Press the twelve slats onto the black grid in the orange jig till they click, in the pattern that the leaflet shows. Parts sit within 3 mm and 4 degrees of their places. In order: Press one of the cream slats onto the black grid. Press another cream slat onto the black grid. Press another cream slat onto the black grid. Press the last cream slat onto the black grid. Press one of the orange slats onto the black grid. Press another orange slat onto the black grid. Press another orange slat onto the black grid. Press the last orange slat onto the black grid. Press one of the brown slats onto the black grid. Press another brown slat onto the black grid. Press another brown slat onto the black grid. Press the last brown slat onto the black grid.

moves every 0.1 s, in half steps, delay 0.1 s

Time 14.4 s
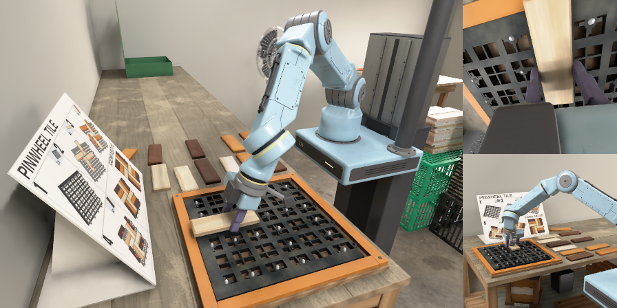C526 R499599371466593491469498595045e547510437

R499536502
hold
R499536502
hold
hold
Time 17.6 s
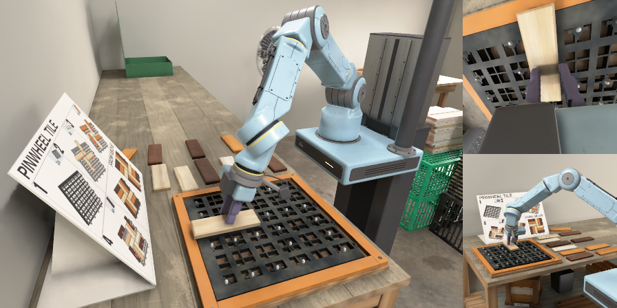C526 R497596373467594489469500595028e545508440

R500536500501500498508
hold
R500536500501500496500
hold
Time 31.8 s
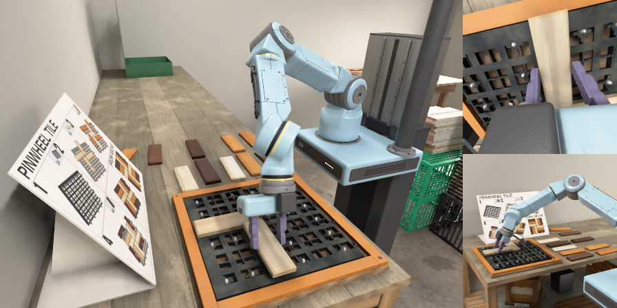C526 R522599357501592460406488469045e528518451

R500504500500502500507
hold
hold
R500496500
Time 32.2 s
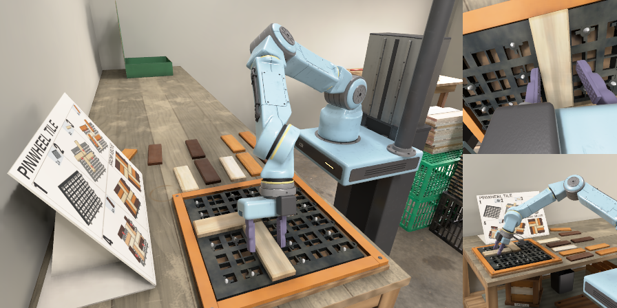C526 R522600357501592460406488470052e528518451

R502484501
R500472500501500498500
R492476497504500488500
R485490494505500479474
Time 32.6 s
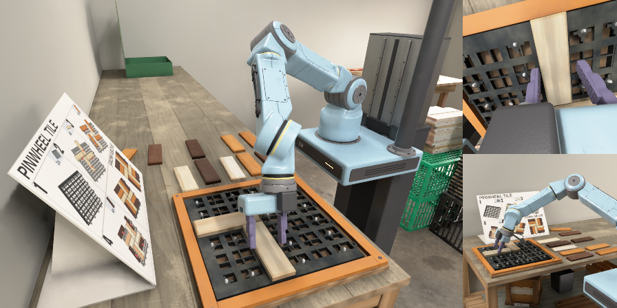C526 R522597358501592460406488469052e529517451

R486504495505500484500
R494508495
R500514497
R497520500
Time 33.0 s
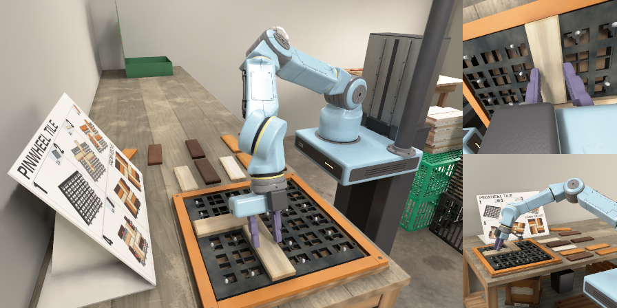C526 R520596356511592463405499469027e526523451

R500522500
R500524500
R500526500
hold
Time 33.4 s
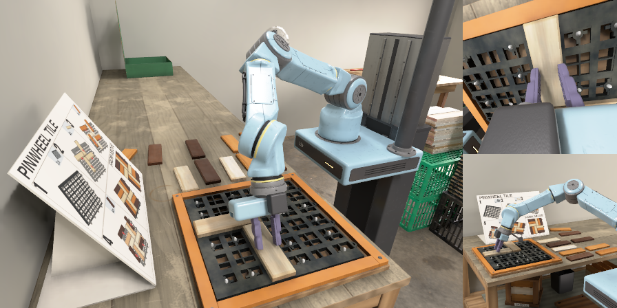C526 R520598356510592462405498469026e526523451

hold
R499500502
R498474503
R489448519
R478438541500498500530
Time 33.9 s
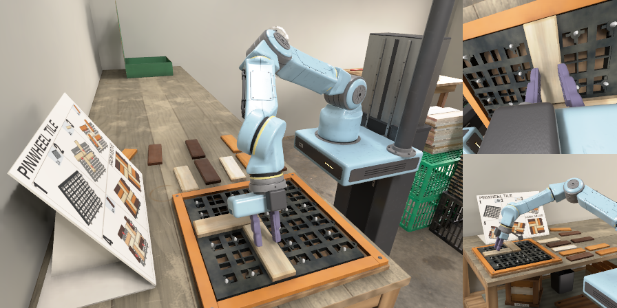C526 R519596357511592463405499469026e526522451

R457450568
R445466588e468468583
R440476602e466474594
R440488602503498500500e472482589
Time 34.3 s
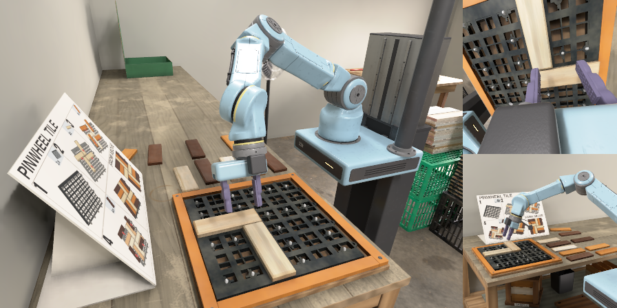C526 R510585373511592463405499469056e522514465

R437496602
R437502602
R436506604500498500500
R438510604
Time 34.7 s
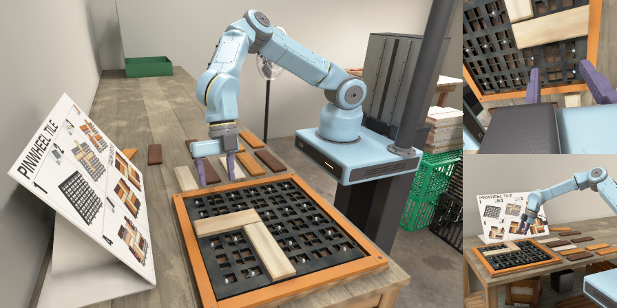C526 R498584393511593464405499468056e517510484

R438514604
R438518601e483516577
R438524601503498500500e484522573
R442532596e486526567
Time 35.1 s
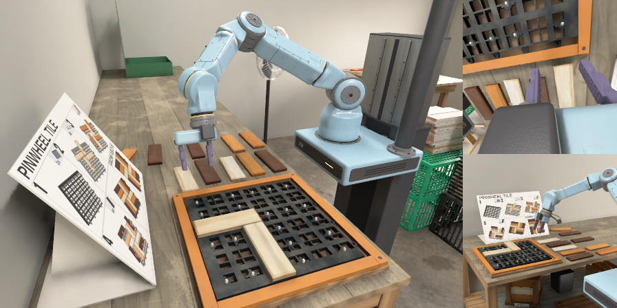C526 R484587418512593465406499467056e513512501

R448536584
R456538570
R470538547
R480538530
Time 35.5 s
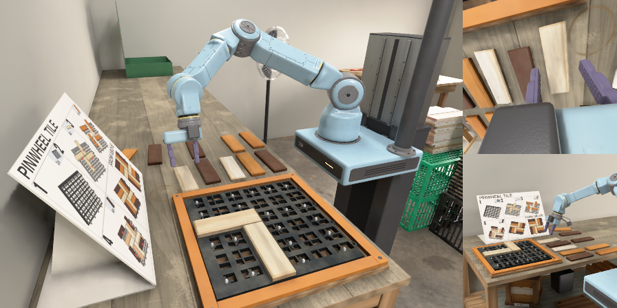C526 R474595435512593466406500466056e511517513

R490530513
R498520503
R500510500
hold
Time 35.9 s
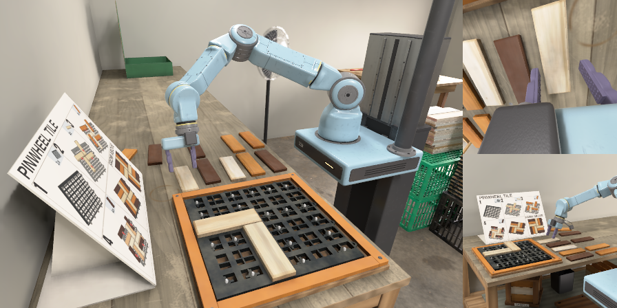C526 R472600438512593466406500466056e509521516

hold
hold
R504510488503500502500
R508520479505500504500
R508524479
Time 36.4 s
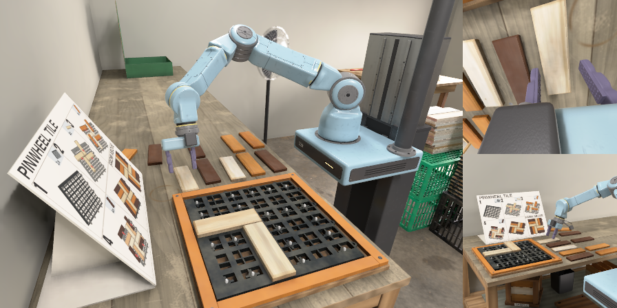C526 R472602437512594467406500466056e509521514

R503522490
R498514496
R497506498500500500460
R498500499500500500460
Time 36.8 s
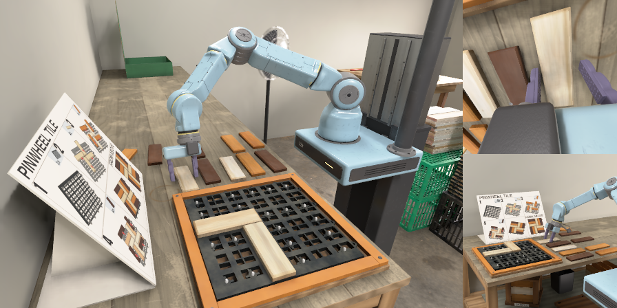C526 R473606434511594468406499466056e508523511

R500500500500500500460
R500500500500500500460
R500500500500500500490
R500500500500500500490
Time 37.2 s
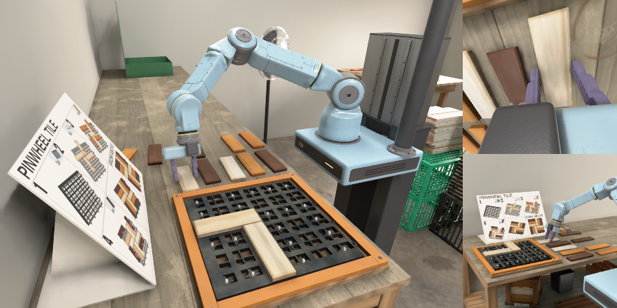C526 R473606434511594468406499466045e508523511

R500496500500500500490
R500478500
R501456498
R513434492
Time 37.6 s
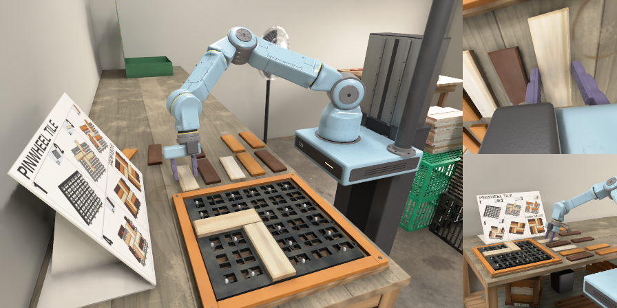C526 R473605434511594468406500466045e508522511

R527422480
R557426460e527446490
R584438440
R602458429498502499500
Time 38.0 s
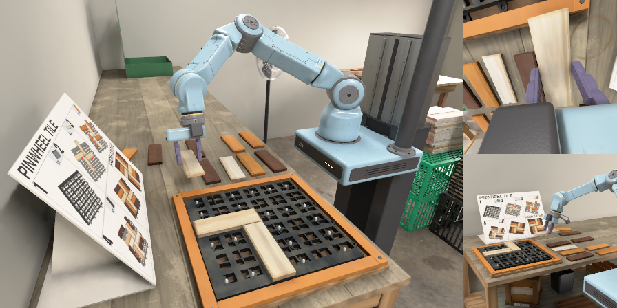C526 R479589429511594468406499466045e513512510

R607478425
R609496424
R609506424500502497500
R596518434e516490442
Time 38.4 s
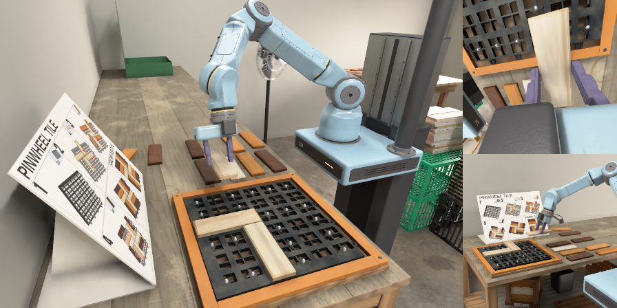C526 R501584413511594467405499467045e519502500

R576524447
R556528462
R540528472
R521526485498502499500
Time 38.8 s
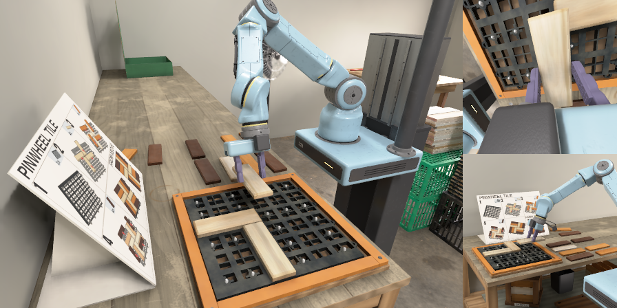C526 R518588401511594467405500468045e522501488

R510520493
R502510497
hold
R500500500
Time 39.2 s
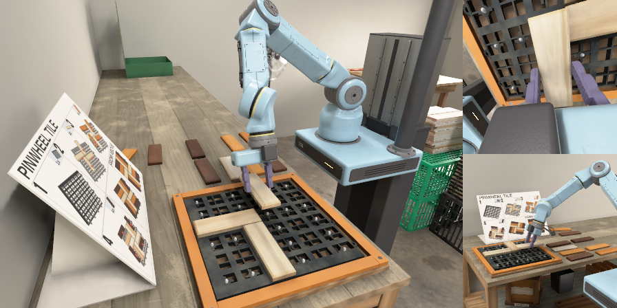C526 R521593398511593466405500469045e522502484

hold
R500500500
R502506494502500501500
R506514489502500504500
R506518489
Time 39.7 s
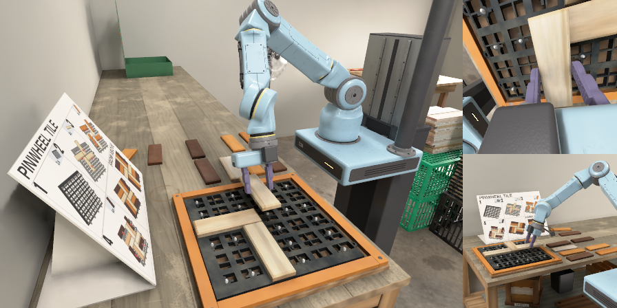C526 R522594398511594466405500469045e522502483

R502518494502500501500
R498520499
R500520500
R502520501
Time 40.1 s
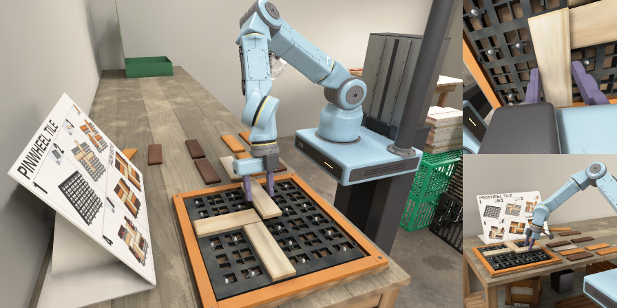C526 R522598396510594467405499469045e522504480

R500520500
R500518500
R500522503
R500522503
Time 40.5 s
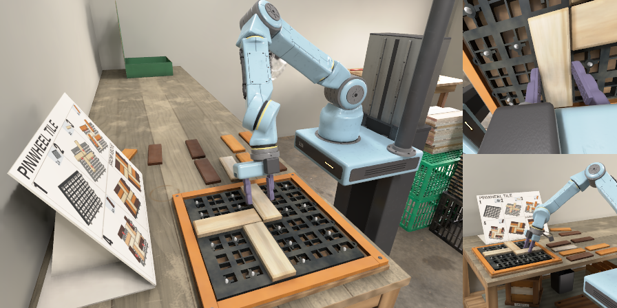C526 R522600396509594467405498469045e522505479

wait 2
R499512502
R499504502502500497511
R502502501
R500500500
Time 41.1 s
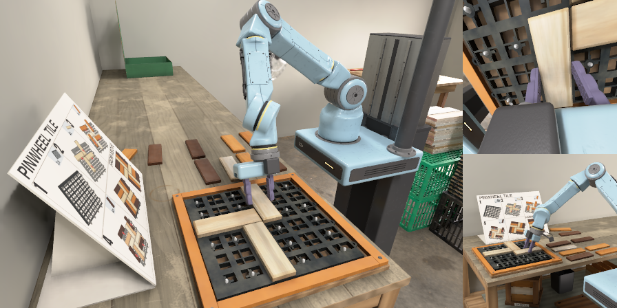C526 R522600396509594466405498469046e522504479

R500498500
R500496500
R503478502
R504456505
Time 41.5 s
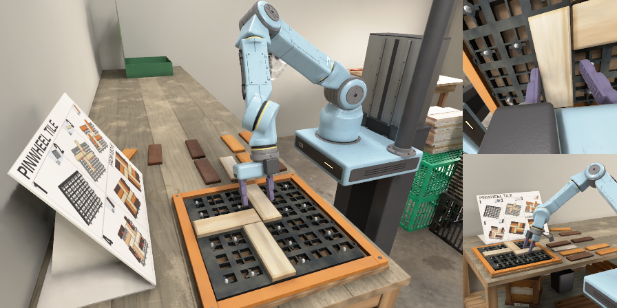C526 R522600396510594467405499469056e522505479

R498440523
R487436545
R473446580e506466586
R466464607503500500500e503474604
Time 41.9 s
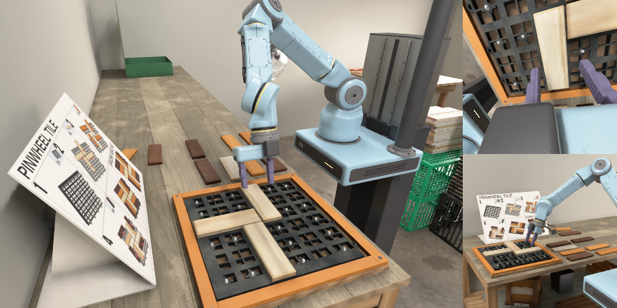C526 R521589402510594467405499469056e525498487

R461486623
R462504626
R461518628
R463530621
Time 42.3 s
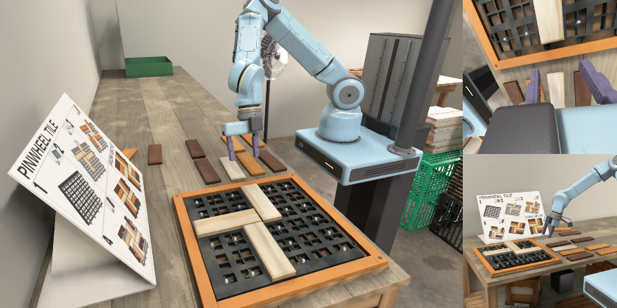C526 R515584423510594468405499469056e526494510

R467540602502502501500
R475546578
R484548555
R489546534e482530521
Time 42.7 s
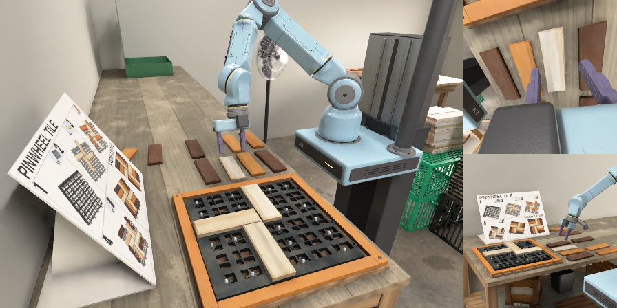C526 R508591447509594469405499470056e526496526

R495536514e484524508
R498524503e490514497
R500512500e495504496
Re497500498
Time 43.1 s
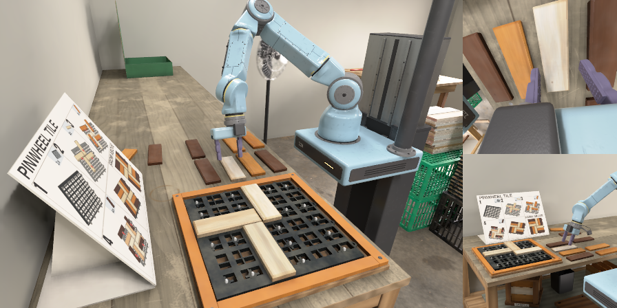C526 R506600454509595469405500470056e523501529

hold
hold
R504512488503502500500
R507522478504506501500
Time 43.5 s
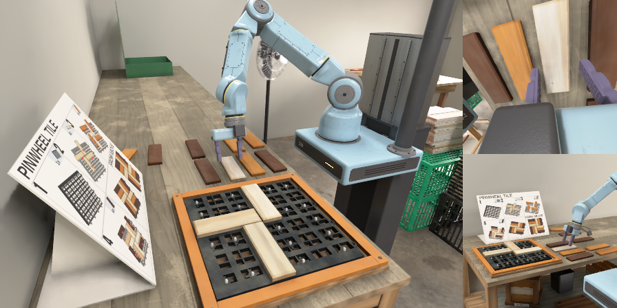C526 R506601454509595469405499470056e523501528

R505526476
R501520488
R500512497
R498506499500500500460
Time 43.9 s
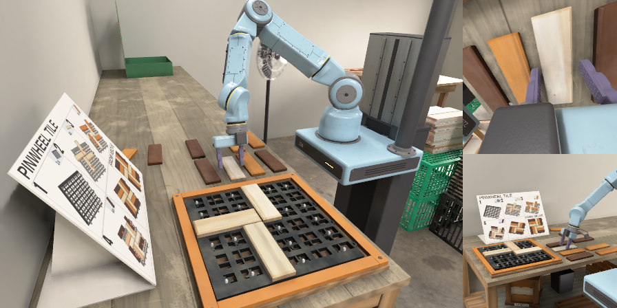C526 R507605450508595471404500472056e521502522

R498502499500500500460
R498500499500500500460
R500500500500500500460
R500500500500500500490
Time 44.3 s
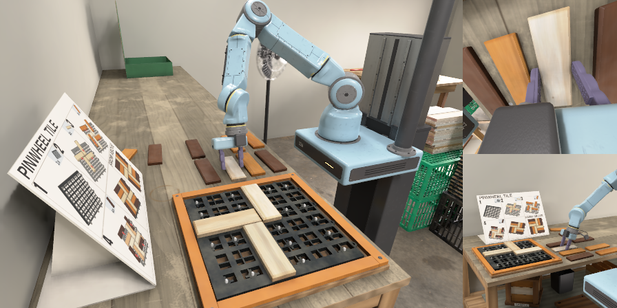C526 R507606449508595470404500472046e520502521

R500500500500500500490
R500496500500500500490
R500478500
R501456498500502500500
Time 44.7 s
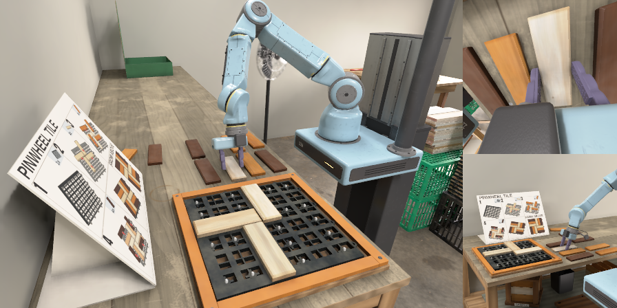C526 R507606449508595471404500472045e520502521

R506438485500512500500
R516430465500526500500
R530434433500542500500
R543446408500552500500
